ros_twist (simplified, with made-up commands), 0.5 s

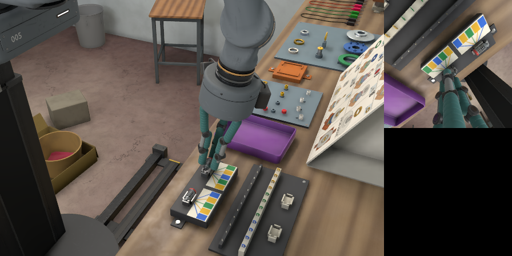R 519 55 850, -18 -2 -98, 4 -100 2, 15. Camera 760 -522 1391, -35 72 -60, 90 43 -1

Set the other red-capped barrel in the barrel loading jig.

twist: {linear: {x: -0.001, y: 0.002, z: -0.007}, angular: {x: 0.02, y: -0.10, z: -0.07}}
gripper: {position: 0.010}
